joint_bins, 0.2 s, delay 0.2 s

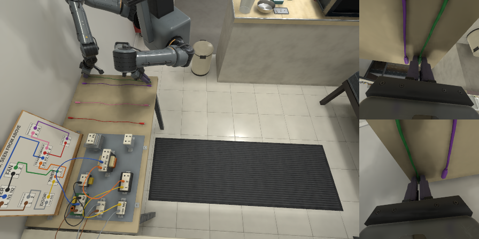R joints 124 21 -136 113 -69 -9 -142, 522 -247 18, 39 -37 -84, 69 72 0, 10. L joints 116 0 -112 124 -67 42 -17, 212 69 18, -38 38 -84, -70 -71 0, 11. Torso joints 292. Base. Camera 519 815 986, -27 -35 -90, -78 63 -1

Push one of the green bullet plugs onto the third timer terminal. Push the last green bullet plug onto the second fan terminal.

133 129 130 130 125 133 127 0 133 131 133 129 126 135 127 1 128 128 128 128
